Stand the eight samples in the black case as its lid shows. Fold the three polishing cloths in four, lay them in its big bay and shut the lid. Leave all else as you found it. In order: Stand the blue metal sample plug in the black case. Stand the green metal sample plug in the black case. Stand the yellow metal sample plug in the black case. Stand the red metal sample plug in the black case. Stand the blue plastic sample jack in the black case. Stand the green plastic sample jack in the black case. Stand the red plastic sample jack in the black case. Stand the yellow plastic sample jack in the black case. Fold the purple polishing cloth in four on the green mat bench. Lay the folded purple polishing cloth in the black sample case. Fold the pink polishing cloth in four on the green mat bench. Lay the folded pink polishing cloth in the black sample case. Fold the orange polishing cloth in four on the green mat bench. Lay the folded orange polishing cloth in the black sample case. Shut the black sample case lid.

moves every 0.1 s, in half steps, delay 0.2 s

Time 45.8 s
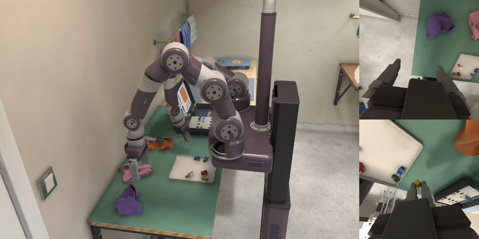C528 R499738627531594514453502588015e489615618 L450693501500600501524499597094e492581500

R505494526496534515500
R505494526496534517500
R507494525498536516500
R505494528498534516500
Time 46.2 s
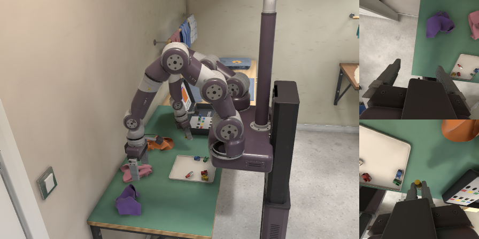C528 R500737633523597504476502597015e495612628 L450693501500600501524499597094e492581500

R505496528500534516500
R505496526500534518500
R505496526502534518500
R505494528504534518500
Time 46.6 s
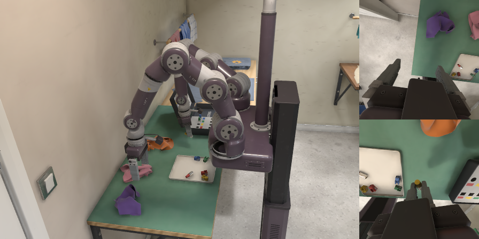C528 R500736638511599498501502600015e502610636 L450693501500600501524499597094e492581500

R505496528504534518500
R506496530504534518500
R506496530506532515500
R504496530508532515500
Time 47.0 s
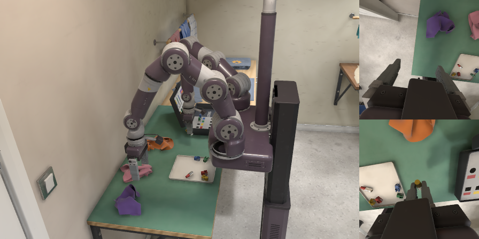C528 R501736644498600499526502597015e508609642 L450693501500600501524499597094e492581500

R504496532508534517500
R506496532508534517500
R508496531510534515500e523504509 Le498500500
R508496531512534515500
